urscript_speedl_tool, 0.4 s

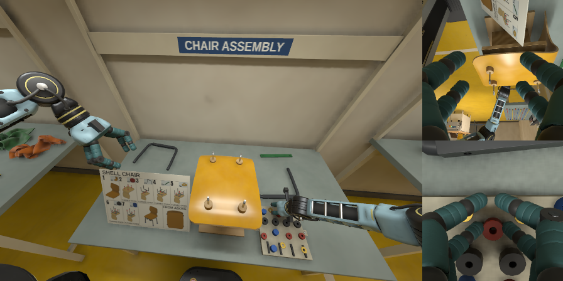R 351 766 275, 3 95 30, 100 0 -9, 7, tips 19 -13 129, 19 10 128, -19 18 131, -19 -18 131. L -277 335 278, 44 89 -11, 24 0 97, 55, tips 19 36 131, 19 -35 131, -19 -35 131, -19 36 131. Base. Camera 1505, 0 70 72, 100 0 0

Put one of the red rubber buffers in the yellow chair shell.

speedl(in_tool([0.033, -0.004, -0.116, 0.00, 0.00, 0.00]), a=5) # right
rq_move(242) # right
set_thumb([0.000, 0.000, 0.000]) # right
set_index([0.000, 0.000, 0.000]) # right
set_middle([0.000, 0.000, 0.000]) # right
set_ring([0.000, 0.000, 0.000]) # right
speedl(in_tool([0.000, 0.000, 0.000, 0.00, 0.00, 0.00]), a=5) # left
rq_move(129) # left
set_thumb([0.000, 0.000, 0.000]) # left
set_index([0.000, 0.000, 0.000]) # left
set_middle([0.000, 0.000, 0.000]) # left
set_ring([0.000, 0.000, 0.000]) # left
set_base([0.000, 0.000, 0.000])
